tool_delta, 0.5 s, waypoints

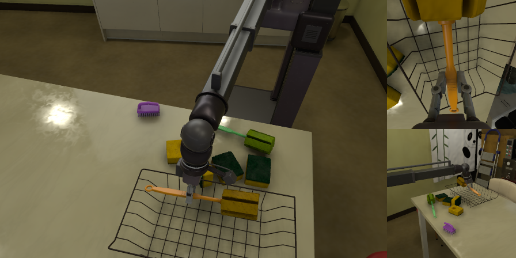R -7 674 326, -9 95 -28, -27 -30 -92, 16. Camera 801, 0 77 63, 100 0 0

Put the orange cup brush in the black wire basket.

R537570516491501498484
